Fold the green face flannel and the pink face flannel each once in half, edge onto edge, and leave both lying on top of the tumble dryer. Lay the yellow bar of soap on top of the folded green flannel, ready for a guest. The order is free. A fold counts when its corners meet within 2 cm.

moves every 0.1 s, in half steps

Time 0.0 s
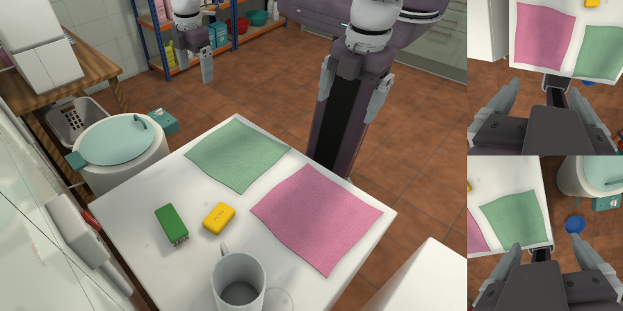C546 R470599430500600501431500573094e503491466 L553586370499600500431500572094e582477407

R501498502 L501498502
R507512502
R512532503500498500496
R520556503497496500500
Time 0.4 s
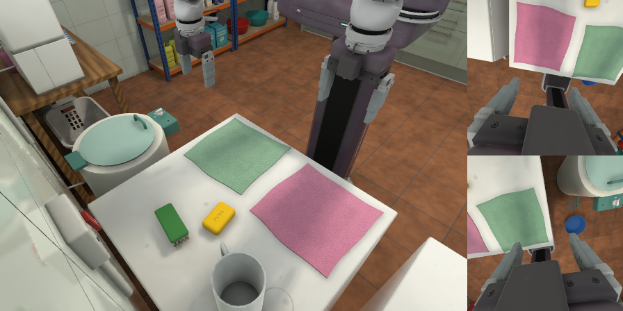C546 R471602431501600501431500572090e503493465 L553585370499600500431500572094e582477407

R524576502497494500496
R530592503499494498500
R530596503496492498500
R530596503496492498500
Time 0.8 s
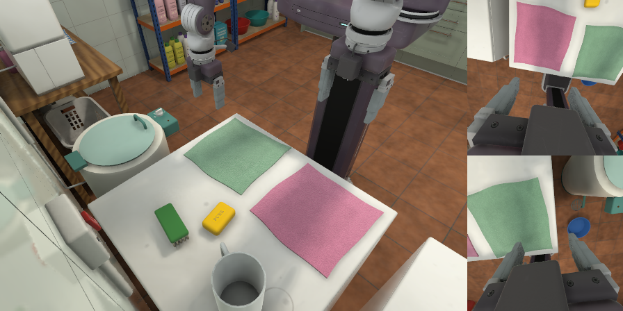C546 R477624431502600499427502568086e500505459 L553586370499600500431500572094e582477407

R528596504497494500500
R525590503
R522584503498498501497
R517570502498498501497
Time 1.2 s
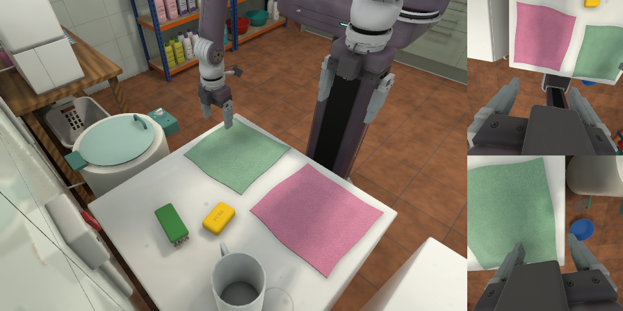C546 R482643431502600499425503566083e498520454 L553585370499600500431500572094e582477407

R512556503
R508534501
R504512502
hold
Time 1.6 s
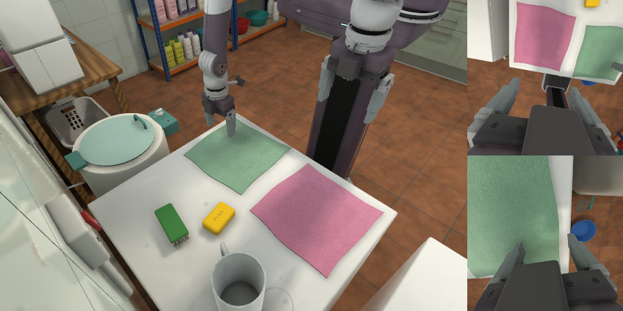C546 R483650431502600498425503566083e498527452 L553586370499600500431500572094e582477407

hold
hold
hold
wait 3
R515484514500506500500
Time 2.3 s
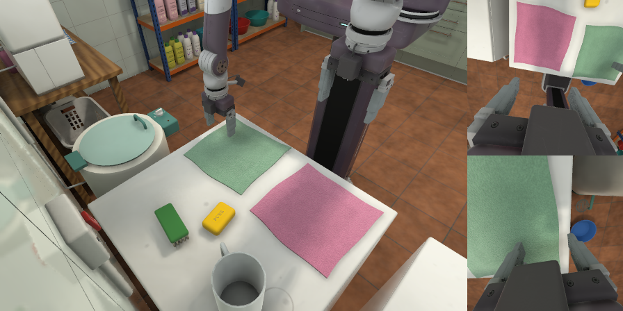C546 R484649431502600498426503567083e498527452 L553586370499600500431500572094e582477407

R531472527500512500500
R547476539499514498500
R557488545499516498500
R545510536500512500500
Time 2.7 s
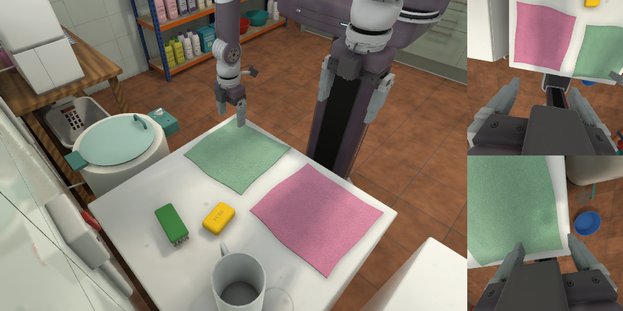C546 R492645438502600497433504574083e502520454 L553585370499600500431500572094e582477407

R525528523
R511522512
hold
R501500502
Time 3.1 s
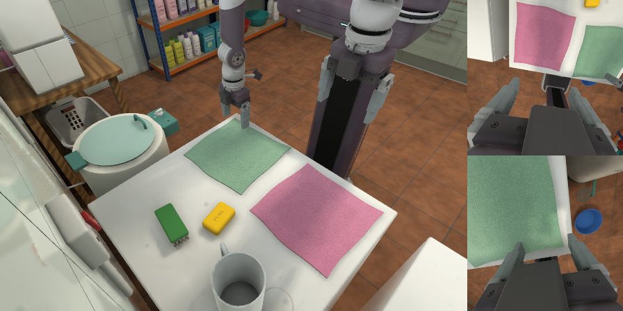C546 R496650441502600497434503575083e503524454 L552586370499600500431500572094e582477407

hold
R500498500500498500500
R485498484500494500500
R469500469500488500500
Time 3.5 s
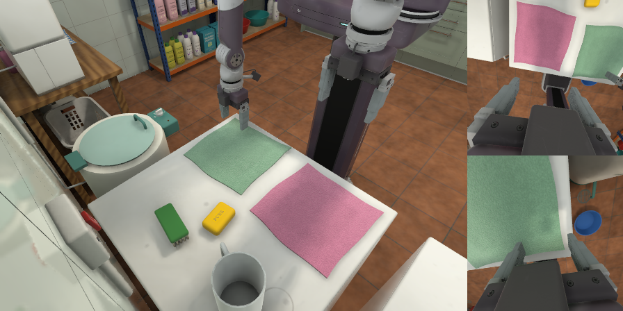C546 R494650438502600498432503573083e502524453 L553585370499600500431500572094e582477407

R463500465500484500500
R467500467500486500500
R480498480
R494498495498498501500
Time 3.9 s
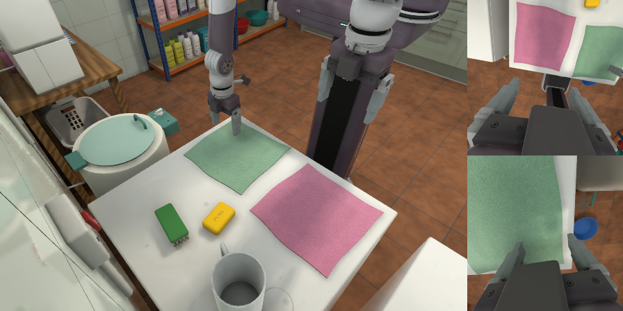C546 R488650433503600498426503567083e500526451 L552586370499600500431500572094e582477407

hold
hold
hold
R501502502
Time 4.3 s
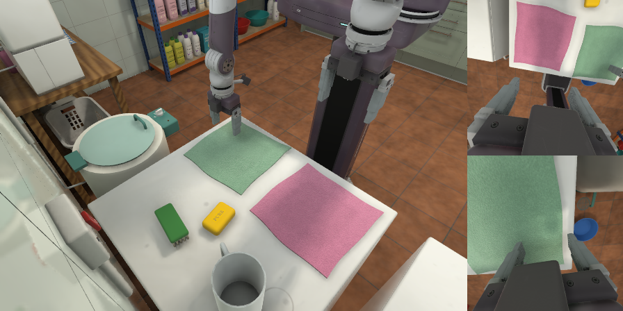C546 R488650433502600498426503567083e500526451 L553585370499600500431500572094e582477407

R501506504
R501508504501500502500
R501508504
R501510502
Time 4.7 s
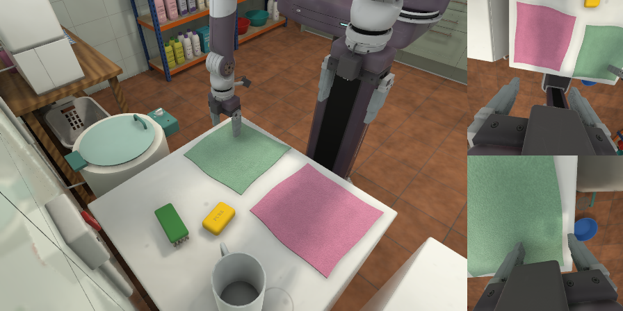C546 R488652433502600498426502567083e500528451 L553586370499600500431500572094e582477407

R501510502
R501508502
R501508502
R501510502
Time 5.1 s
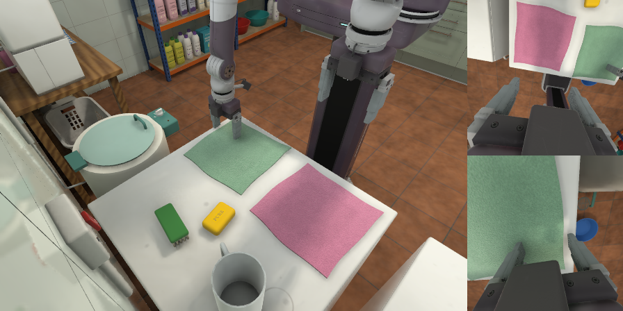C546 R488655433502600498426502567083e500530450 L553586370499600500431500572094e582477407

R500510503
R500508503
R501498502
hold
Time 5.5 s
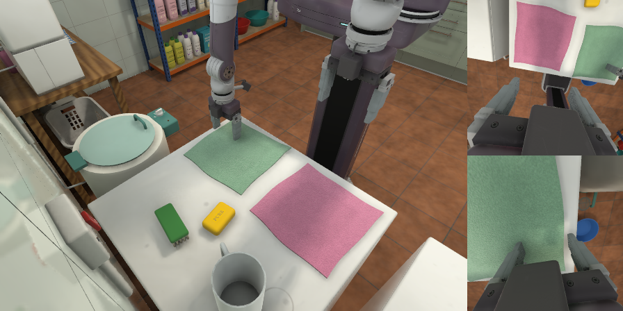C546 R488655433502600498426503567083e499531450 L553585370499600500431500572094e582477407

hold
hold
hold
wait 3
R501502502500500500490
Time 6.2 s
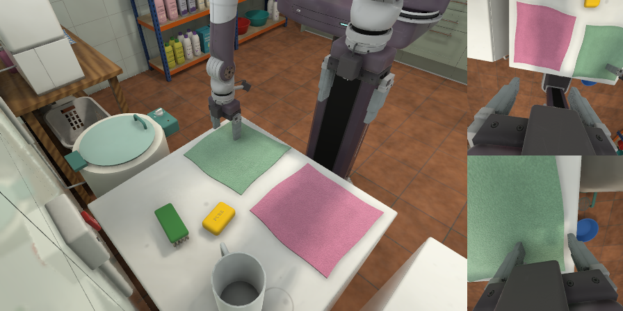C546 R488655433502600498426503567083e499531450 L553586370499600500431500572094e582477407

R503502500
R504502499500500500480
R506502498
R506502498500500500490
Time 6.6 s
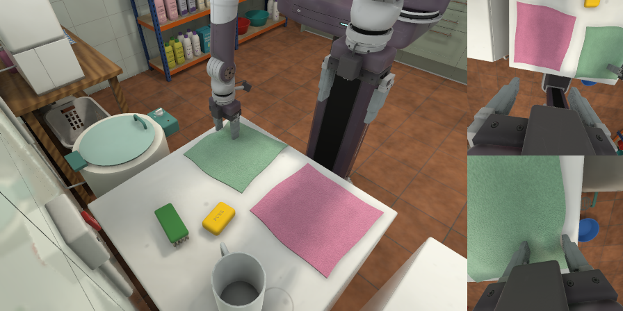C546 R488655432502600498426503567063e500531450 L553585370499600500431500572094e582477407

R508502497
R508502497500500500490
R509504496
R508504497501500502490
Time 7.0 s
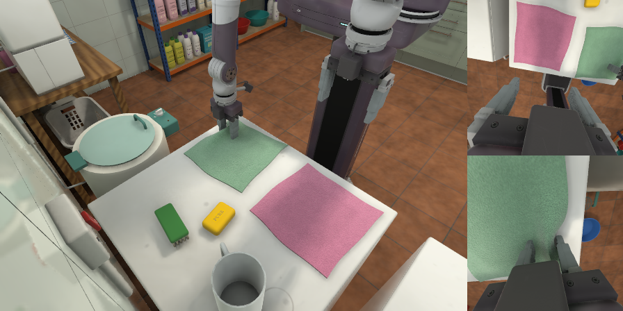C546 R490656431503600498426504567042e501531449 L553585370499600500431500572094e582477407

R508502497
R508504497500500500490
R509504496
R508502497500500500490
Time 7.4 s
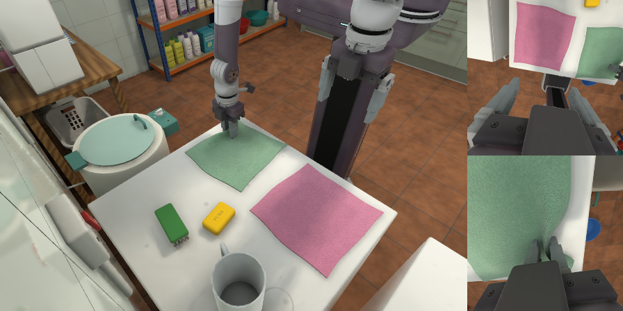C546 R491655430502600498426503567022e502531448 L553585370499600500431500572094e582477407

R509504496
R509504496500500500493
R509502496500498500493
R509502496500498500495
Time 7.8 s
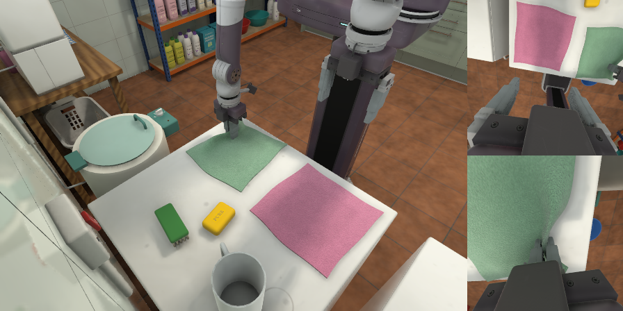C546 R493655429503600498426503567010e503531447 L553585370499600500431500572094e582477407

R508504497500500500495
R504502499500500500495
R504502502500500500495
hold
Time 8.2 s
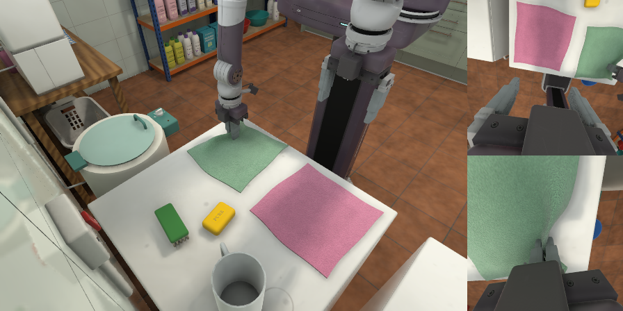C546 R493655428503600498426503567009e504531447 L553586370499600500431500572094e582477407

hold
R506480498506498508500
R512462496512494513500
R516458491512492513500
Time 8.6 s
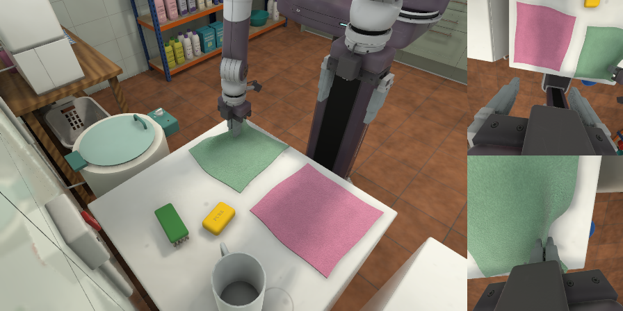C546 R495650427496600503424495565008e507528445 L552586370500600500431500572094e582477407

R518462487510492513500
R525464483508492511500
R532466479508492511500
R536472475508492511500
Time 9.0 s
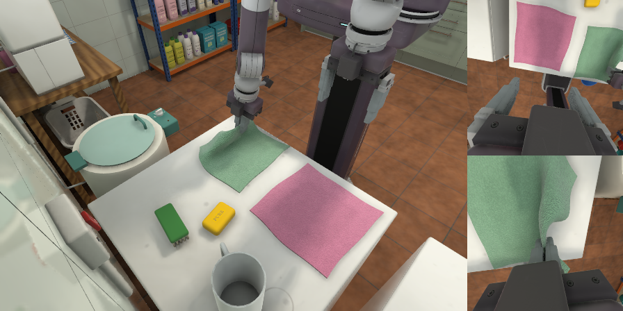C546 R499644423488599508422486560008e517522442 L553585370499600500431500572094e582477407

R538480474507494510500
R538494474506494508500
R536504475505494506500
R533512477504496505500
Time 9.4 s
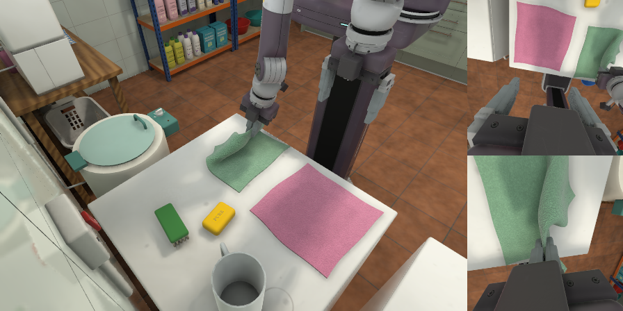C546 R507642417481597513420478556008e526523439 L553586370499600500431500572094e582477407

R530516480502498503500
R527518482
R524520485
R519524488
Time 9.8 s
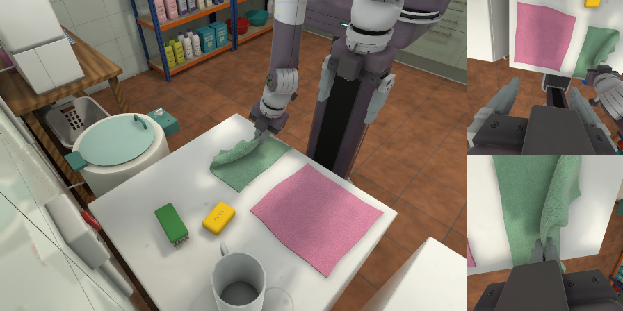C546 R514647412480597514420476555008e531529436 L553586370499600500431500572094e582477407

R514526492
R508518497
R503506500500500500540
R500500503495504494540
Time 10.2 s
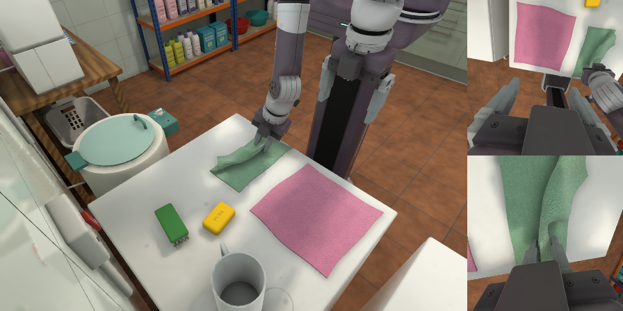C546 R515650411481597514420476555041e533533435 L553586370499600500431500572094e582477407

R500498503490508487540
R501498502487512482527
R504498499486514481500
R510500490485514484500
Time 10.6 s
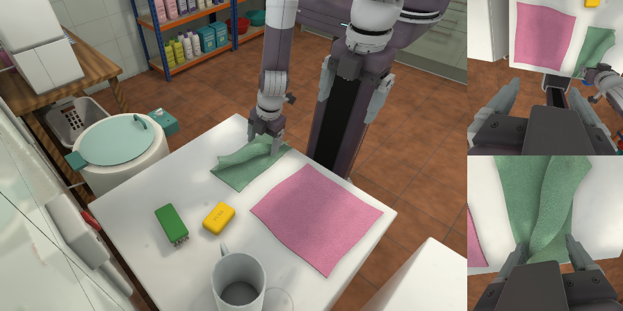C546 R516650410494600505424492564075e528530436 L553586370499600500431500572094e582477407

R519500478486512485500
R527500459
R532500443
R531500434499500498500
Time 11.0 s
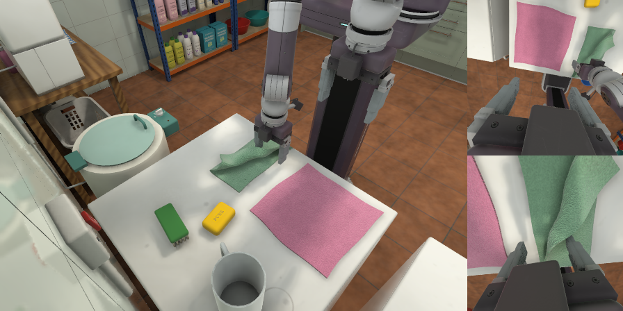C546 R522651400499600501426499567075e529533435 L553586370499600500431500572094e582477407

R524498429
R516496428
R507490430
R501476439
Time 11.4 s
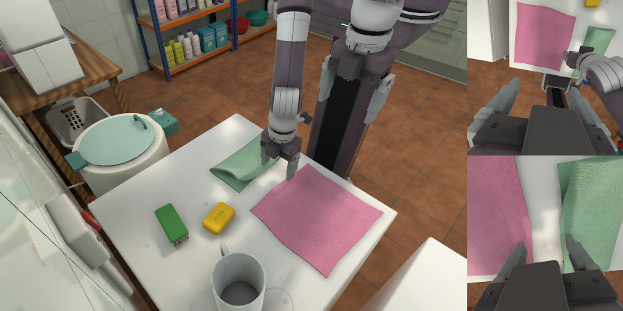C546 R525650384500600501426499567075e533542433 L553586370499600500431500572094e582477407

R503460455
R513442490
R523426527
R530420560
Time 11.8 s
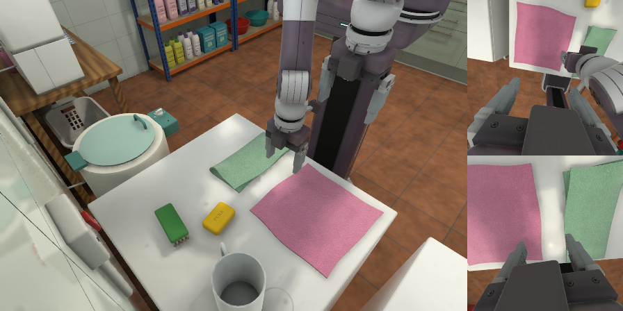C546 R528636384500600500426500567075e535533433 L553586370499600500431500572094e582477407

R530422580
R525434586
R518450580
R509474551
